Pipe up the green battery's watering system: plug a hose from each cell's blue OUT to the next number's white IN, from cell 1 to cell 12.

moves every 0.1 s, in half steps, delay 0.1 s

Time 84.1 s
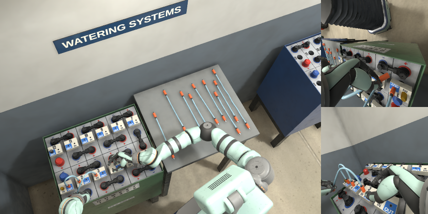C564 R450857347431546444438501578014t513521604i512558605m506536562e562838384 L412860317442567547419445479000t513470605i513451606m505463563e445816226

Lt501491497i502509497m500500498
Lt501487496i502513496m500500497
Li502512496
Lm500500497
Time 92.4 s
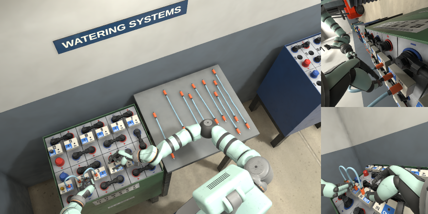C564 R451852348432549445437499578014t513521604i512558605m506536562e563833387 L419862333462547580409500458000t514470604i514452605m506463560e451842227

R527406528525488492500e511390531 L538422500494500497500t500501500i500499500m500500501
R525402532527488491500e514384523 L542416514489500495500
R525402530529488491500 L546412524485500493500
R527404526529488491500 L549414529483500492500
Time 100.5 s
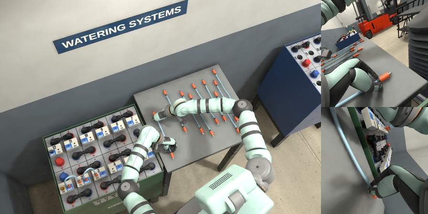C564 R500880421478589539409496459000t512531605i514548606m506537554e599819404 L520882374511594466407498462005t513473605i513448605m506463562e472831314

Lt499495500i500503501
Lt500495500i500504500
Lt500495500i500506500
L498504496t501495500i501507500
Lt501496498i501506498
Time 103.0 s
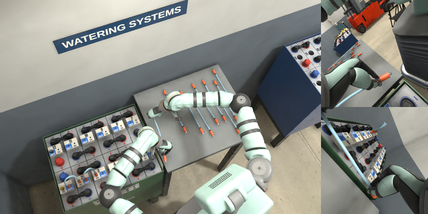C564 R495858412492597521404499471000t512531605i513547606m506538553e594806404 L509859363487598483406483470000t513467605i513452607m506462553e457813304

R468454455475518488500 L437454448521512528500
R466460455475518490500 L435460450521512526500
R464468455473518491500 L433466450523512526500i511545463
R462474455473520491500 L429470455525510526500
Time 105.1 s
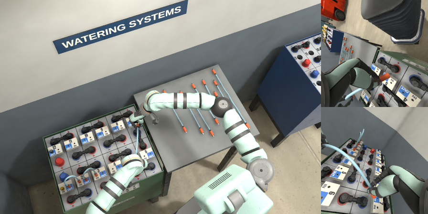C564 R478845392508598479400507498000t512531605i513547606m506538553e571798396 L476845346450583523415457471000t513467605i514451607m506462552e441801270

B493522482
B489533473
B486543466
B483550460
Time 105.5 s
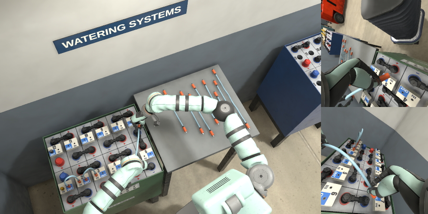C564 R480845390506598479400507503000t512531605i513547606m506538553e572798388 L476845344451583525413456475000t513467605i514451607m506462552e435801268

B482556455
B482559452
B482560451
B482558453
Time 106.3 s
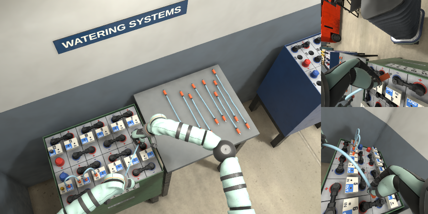C564 R480845370501598478405508529000t512532605i513547606m506538553e570798344 L463845327460583538410457499000t513467605i514451607m506462552e406801266

B494519485
B498508493
hold
hold
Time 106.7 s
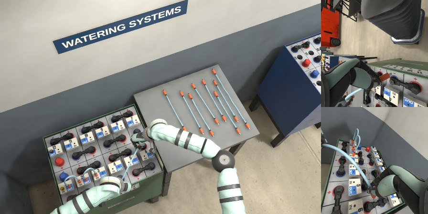C564 R480845367500598478406508534000t512532605i513547607m506538553e568799337 L461845324462584540410457504000t513467605i514451607m506462552e401801267

hold
hold
hold
hold
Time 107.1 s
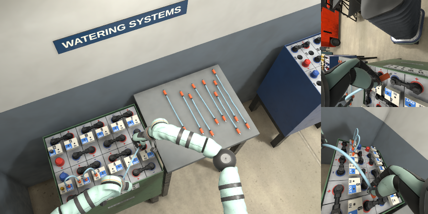C564 R481845367500598478406507534000t512532605i513547607m506538553e568798337 L462845325462583540410457504000t513467605i514451607m506462552e401801267

R502498498
hold
hold
R494496503492506503500 L485498509510500501500
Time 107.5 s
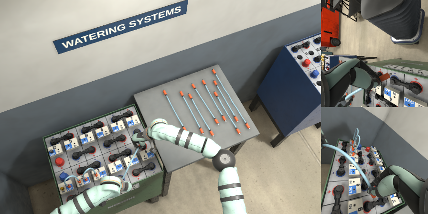C564 R480845367500598478406507534000t512532605i513547607m506538553e568798337 L462845325462583540410457504000t513467605i514451607m506462552e401801266

R483498508484510504500 L466498519520502502500
R476500504476514506500 L456500522528502501500
R476502500473518509500 L452502523534500501500
R477504494471520511500 L454504521536500501500
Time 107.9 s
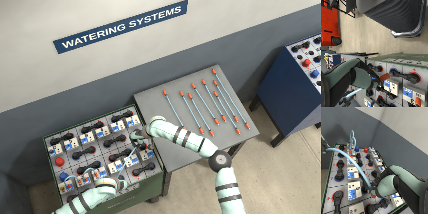C564 R476845368494593465409509541000t512532605i513547607m506538553e562802336 L454846330461575553410456497000t513467605i514451607m506462552e396805258

R479504488471520513500 L457506516538498496500
R478504484471520517500 L463506514537496492500
R478506480472520519500 L467506513535496491500
R473510474474518519500t504527487i506471485e504544500 L475510516533494489500
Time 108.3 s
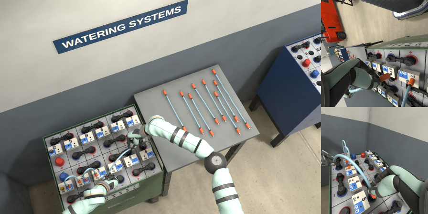C564 R471847366480584449415511551000t512532605i513547607m506538553e561806336 L445847334463562569409461485000t513467605i514451607m506462552e392810249

R469512469476518520500 L482512518533492485500t504471485i506532483m500500501
R464514465478518524500 L485512515530490481500t504467482i507535480
R463518465478518526500t504531484i507467481 L491514513528488479500t505463478i508539475
R461522466479518528500t504527487i506471485 L497520512524488476500t506460473i509542470
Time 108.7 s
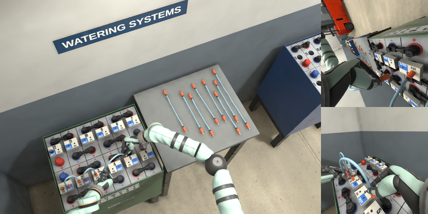C564 R463849360460568439421509561000t512532605i513547607m506538553e563815336 L440849338464548580407477472000t513467605i513451607m506462553e390819240

R461526468483516528500 L499524510520488474500t508457469i511544466
R469530473486514523500t504531484i507467481 L496526504516488478500t508455467i511545463
R478532480490512519500t505535480i508463477 L496528500510490483500
R487530487495506513500t505534481 L498530498505494489500
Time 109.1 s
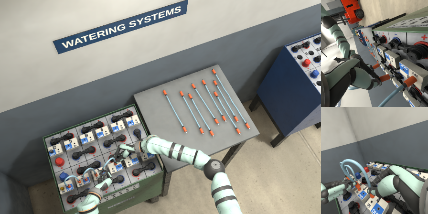C564 R453855353441550436428503569000t512532605i513547606m506538553e563827334 L439855341465542584408499462000t513467605i513451607m506462553e393834235

R495526492t504528487i506470484m500501499 L500528498502496496500t507461473i510543470m500500499
R500520496t503524489i505473487 L500518498t505467481i508538478m500499498
R502508498 L502508500t504473486i506532484
R504502498 Lt503476489i505528487
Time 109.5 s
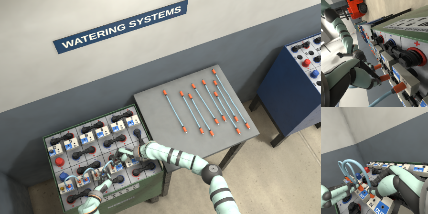C564 R451862352437545437430501571000t512532605i514547607m506539552e561834332 L438862340464542584409505459000t512466605i513450607m506462552e395842232

Li505528487m500500501
L502496498
hold
R502496496
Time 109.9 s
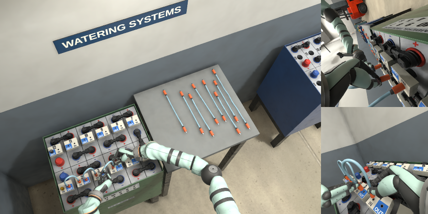C564 R451862352437545437430501571000t512532605i514547607m506539552e561835332 L438862340464542584409505459000t513467605i514451607m506461552e395842232

R500498496 L502500498
R498500496 L502502496
R500504496 L502504496
R502506496 L502504498
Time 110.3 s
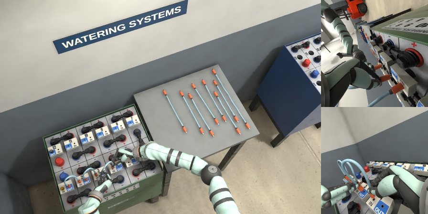C564 R450863352437545437430501571000t512532605i514547607m506539552e561835331 L438863340465542584409505459000t513467605i514451607m506461552e395842231

R502506498m500499501 L502506500
R502506500 L502508500
R502504498 L502506500
Rt503527488i505470485 Lt503472487i505530485m500501500
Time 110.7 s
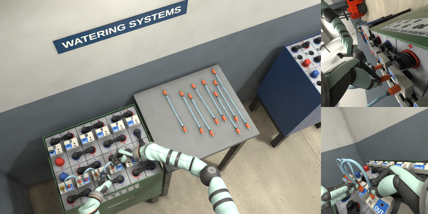C564 R450864352437545437430501571000t512532605i514547607m506538552e560836331 L438864340465542584409505459000t513467605i513451607m506461552e396843231

R500502496t504531484i506466481 L499500506t504468483i507534481
R497504494t505535480i508463476 L495500513t505464479i508537477
R495506494t506538476i509459472 L495502515t506461475i509540472
R495506494t507541472i510456467 L495504513t507458471i510543468
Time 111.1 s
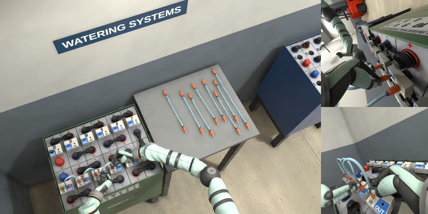C564 R450865351437545437430501571000t512532605i514547607m506538553e559837330 L437865342465542584409505459000t512467605i513451607m506462552e396843233

R497508494t508544468i511454462 L497506508t508455466i512546463
R500508496 L498508504
R500508498 Li512546463
hold
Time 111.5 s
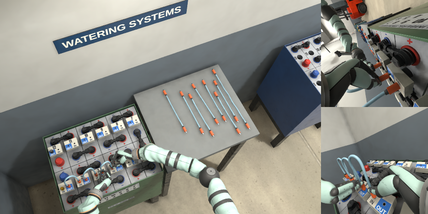C564 R449865350436545437430500571000t513533604i514548607m506538553e559837330 L437865343465541584409505459000t512466605i513451607m506462552e396843234

Lt508456467
hold
hold
R502510496 L498508502
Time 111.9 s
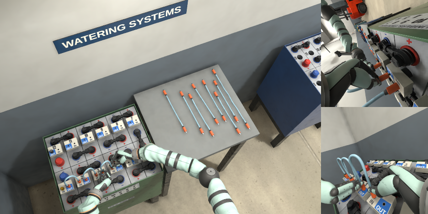C564 R449865351436545437430501571000t513534604i514549607m506538553e559837330 L437865343464541584409505459000t512466605i513450607m506462552e396843234

R504512496 L498512500
R504514496 L498514500
R504516496 L498516500
hold
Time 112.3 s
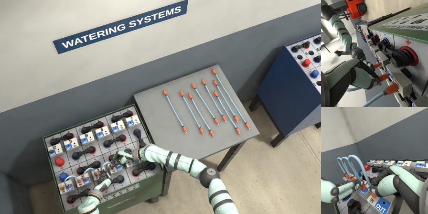C564 R450866350436545437430500571000t513534604i514549607m506538553e559838330 L437865342465541584409505459000t512466605i513450607m506462552e396844233

hold
Ri511452462
hold
R498516500 L495514507
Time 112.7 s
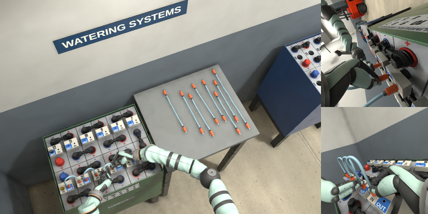C564 R450866350436544437430500571000t513534604i514549607m506538553e559838330 L437866342465541584409505459000t512465604i513450607m506462552e396844233

R496518500 L493516507
R496520500 L491520507
hold
hold
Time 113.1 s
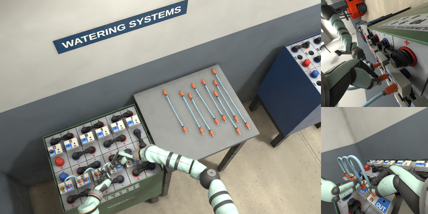C564 R450866350436544437430500571000t513534604i514549607m506538553e559839329 L436866342465541584409505459000t512465604i513450607m506462552e396844233

hold
hold
R500508498 L496506502
R502504496 L496502502
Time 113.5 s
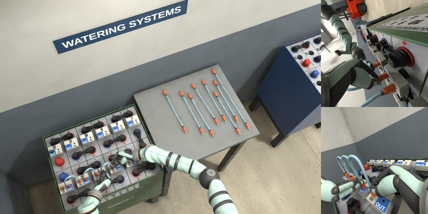C564 R450867350436544437430500571000t513534604i514549607m506538553e559839329 L436867342465541584409505459000t512465604i513450607m506462552e396844233

R502500496 L498498500
R502496496 L500494498
R503494494 L500494498
R503494494e502488504 L500492498
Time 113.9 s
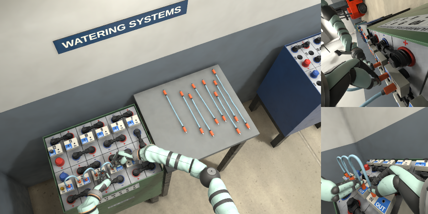C564 R450866350437545437430501571000t512534604i513550607m506538553e560838330 L436866342465542584409505459000t512465604i513450607m506462552e396843233

Re500490502
Ri512452462
hold
hold
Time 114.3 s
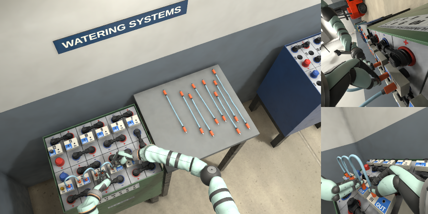C564 R450866350437545437430501571000t512535604i513550607m506538553e561836331 L436866342465542583409505459000t512465604i513450607m506462552e396843232

R502496496t507538473i510455468m500500501 L504494500t507460472i510544469m500500501
R502494500t504523488i506470485m500500502 L508492499t504477488i506530485m500500502
R506488503t501501498i501493496m500499505 L509486493t501499498i501507497m500501506
R515478509t501493500i500502498m500499508 L511476487t500507500i500498499m499501508
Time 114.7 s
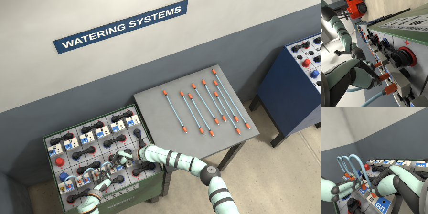C564 R450866350437545437430501571000t512533604i513549607m506537555e561836331 L436866342465543583409505459000t513467605i514451606m506463555e396843232

R532460517t501492500i500503498 L518458480t499507500i499497499
R548448521502500500500 L524446474498500500500t498507500m500500504
R561438526510496497500t500497501m500500502 L527436485494498499500t499503500m500500502
R569430529520488496500i500501501 L526428499487498495500
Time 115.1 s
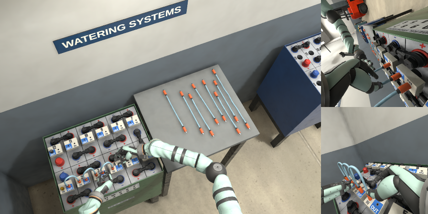C564 R457857355437547438430500571005t513526604i513552605m506537561e566832333 L440856338464543583409504459005t513474605i513449605m505463561e394840232

R569432528526484496500 L527428513481498494500t500499500m500500501
R568436522529482493500 L530432521479498492500
R566440518531482493500 L529436527479496492500
R564446514531482493500 L527440532479496492500
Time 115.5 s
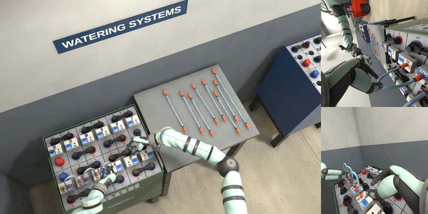C564 R472844361446562442422490561005t513526605i513552606m506536562e578822337 L446842342465556575410503456005t512473604i513448605m505463562e393828243

R559452510531482493500e532464501 L527446534479498492500
R557462509531482493500e528468499 L526456536481498492500
R549472505527484493500e520480500 L521470532483498494500
R536484503520488496500e516490498 L516480525487498495500
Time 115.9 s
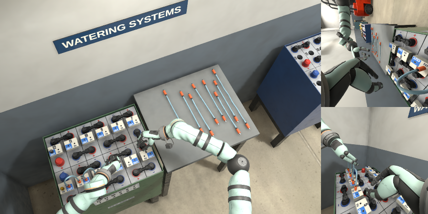C564 R486834364458578454413480545005t513526605i513552606m506536562e588813337 L452832350468570564411501453005t513473604i513448605m505463562e397817260

R520492502510492497500 L509490513
hold
R500498496500500500500 L500498498500500500500
hold
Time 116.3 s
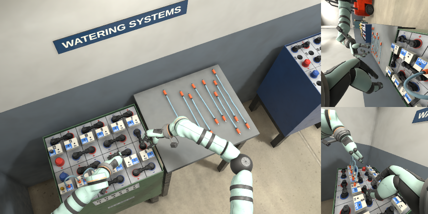C564 R489834365460581456411479541005t513526605i513552606m506536562e589812337 L453831352468572562412501453005t513473604i513448605m505463562e399816263

hold
L502496498
B504495502
B511486505
B518476509
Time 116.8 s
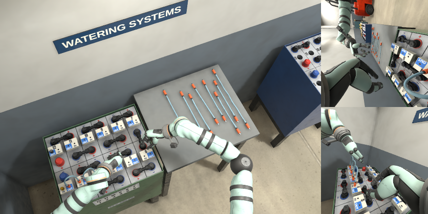C564 R489833365461581456411479541005t513526605i513552606m506536562e590813340 L453830352468572562412502453005t513473604i513448605m505463562e400816265

R509502509 B524467512
B530460514
B534455515
B537451517
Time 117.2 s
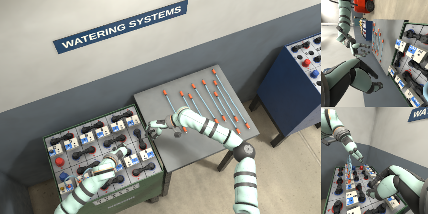C564 R495834380462581454410479538005t513526605i513552606m506536562e597813360 L460831367466572560414501449005t513473604i513448605m505463562e411816277

B538450518
B538451518
B536453516
B532457515
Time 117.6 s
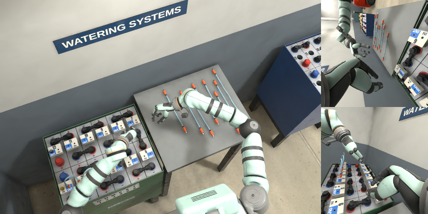C564 R502834399464581453408479533005t513526605i513552606m506536562e603813380 L467831383463572558416501445005t513473604i513448605m505463562e421816289

B527464513
B521472510
B514481506
B507491503
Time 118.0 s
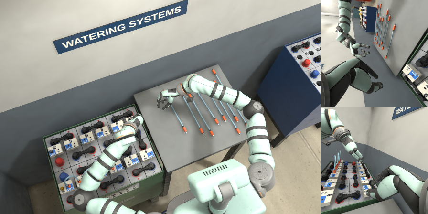C564 R507834415466580451407479530005t513526605i513552606m506536562e609812399 L473831398460572557419501442005t513473604i513448605m505463562e430815302

hold
hold
hold
hold
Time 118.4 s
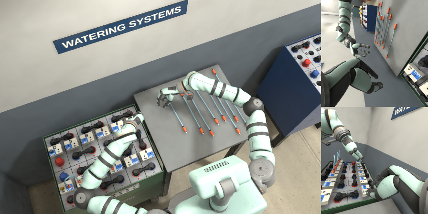C564 R507834416467581451407479529005t513526605i513552606m506536562e610812402 L473830399460572557419501442005t513473604i513448605m505463562e431815303

hold
hold
hold
hold
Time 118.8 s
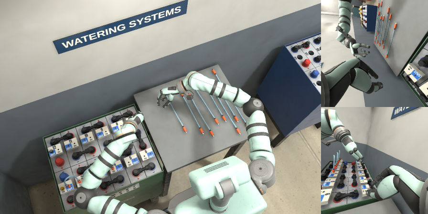C564 R507834417466580451407479529005t513526605i513552606m506536562e610813402 L473831400460572557419501442005t513473604i513448605m505463562e431816304

R501498508508496499500 L526498501494500497500
R502500524516492498500 L553502509485502493500
R503508536524488498500 L572508515479504490500
R504514540530486497500 L580514516475504486500
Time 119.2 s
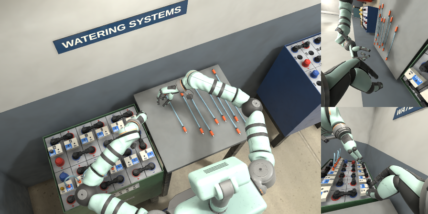C564 R507834419468584455406478525005t513526605i513552606m506536562e608813402 L478831400462576553419500442005t513473604i513448605m505463562e433815309

R504518538532486497500 L580520514472504485500
R505522534532486499500 L576524513472504485500
R505526530532484499500 L569528511472504485500
R505528530532484497500 L565530512472504485500
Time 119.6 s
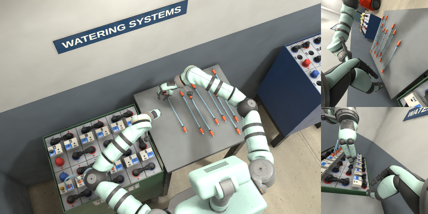C564 R508839429474592472403475509005t513526605i513552606m506536562e603814402 L496837404473589537417497445005t513473604i513448605m505463562e442813322

R503532528532486497500 L561534512472504485500
R505536528532486497500 L559538512472506485500
R506538525532484497500 L557540513472506485500
R508538525532486497500 L553542513474504484500
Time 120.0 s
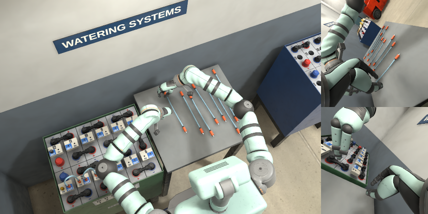C564 R509849437478597495403478489005t513526605i513552606m506536562e599818401 L512846407486598514414495449005t513473604i513448605m505463562e455816335

R508540523532486497500 L551544511474504484500
R510542521532484497500 L549546511474504484500
R510544521532486499500 L547548512474504484500
R512546521532486499500 L543550512474504484500
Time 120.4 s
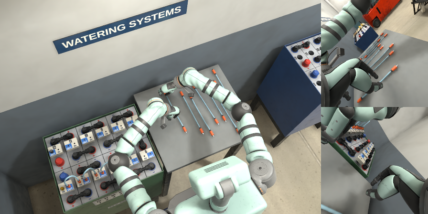C564 R510857443480597513405483475005t513526605i513552606m506536562e598821401 L522856409497600496412495453005t513473604i513448605m505463562e464820341

R514544521530486497500e501520494 L539548510475504486500
R516544519528488497500e502518496 L535544511479502488500
R517538514522490498500 L527540507485500489500
R517534510514494499500 L520536504491500493500
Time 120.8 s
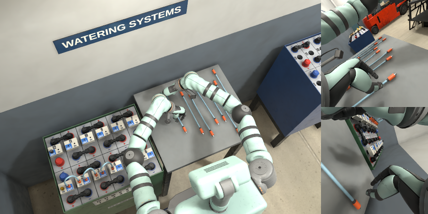C564 R513868449478592533408492462005t513526605i513552606m506536562e600826400 L531867412507597477410496456005t513473604i513448605m505463562e479825346

R513524505508496499500 L512526503496500496500
R508516503506498499500 L506516501
R506506499504498500500 L502506500
R504502498 L502502498500500500500
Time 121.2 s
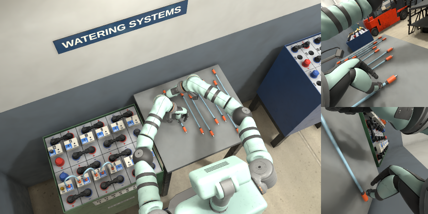C564 R516874452477589539409495458005t513526605i513552606m506536562e601830399 L535874413511595471410497456005t513473604i513448605m505463562e487828348

L500498496
hold
hold
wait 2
L497496494
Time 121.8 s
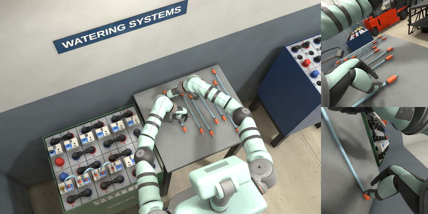C564 R517875452477589539409495458005t513526605i513552606m506536562e601830399 L535875413511595471410497456005t513473604i513448605m505463562e488828348

R497494494 L497494492
hold
hold
hold
